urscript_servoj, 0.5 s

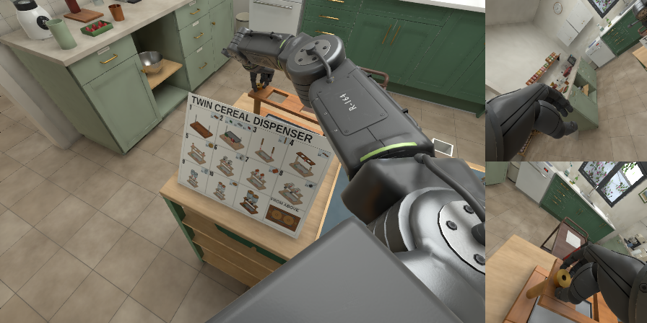R joints 92 31 -121 36 77 -69 89, 670 -462 181, 0 -1 -100, 26 -97 1, 26, tips 10 19 104, 20 60 106, 1 55 104, -8 36 47, -18 35 42. L joints 115 73 -93 96 102 -51 -9, 572 330 455, 36 -11 -93, -79 50 -36, 16, tips 13 -25 105, 20 -53 105, 5 -54 106, -8 -34 55, -18 -33 50. Torso joints 854. Base. Head -33 52. Camera 118 -40 637, 52 -33 -79, -54 -84 0
servoj([1.5987, 0.5427, -2.1113, 0.6232, 1.3428, -1.2003, 1.5471]) # right
rq_move(172) # right
set_thumb([0.010, 0.019, 0.104]) # right
set_index([0.020, 0.060, 0.106]) # right
set_middle([0.001, 0.055, 0.104]) # right
set_ring([-0.008, 0.036, 0.047]) # right
set_little([-0.018, 0.035, 0.042]) # right
servoj([2.0087, 1.2773, -1.6225, 1.6818, 1.7843, -0.8981, -0.1526]) # left
rq_move(204) # left
set_thumb([0.013, -0.025, 0.105]) # left
set_index([0.020, -0.053, 0.105]) # left
set_middle([0.005, -0.054, 0.106]) # left
set_ring([-0.008, -0.034, 0.055]) # left
set_little([-0.018, -0.033, 0.050]) # left
set_torso([0.854])
set_base([0.000, 0.000, 0.0000])
set_head([-0.5674, 0.9078])

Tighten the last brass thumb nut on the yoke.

servoj([1.5991, 0.5438, -2.1105, 0.6248, 1.3437, -1.2002, 1.5449]) # right
rq_move(129) # right
set_thumb([0.012, 0.013, 0.105]) # right
set_index([0.020, 0.065, 0.105]) # right
set_middle([0.005, 0.066, 0.106]) # right
set_ring([-0.008, 0.034, 0.054]) # right
set_little([-0.018, 0.033, 0.049]) # right
servoj([2.0094, 1.2784, -1.6222, 1.6831, 1.7841, -0.8986, -0.1521]) # left
rq_move(202) # left
set_thumb([0.013, -0.024, 0.105]) # left
set_middle([0.005, -0.053, 0.106]) # left
set_base([0.000, 0.000, -0.0005])
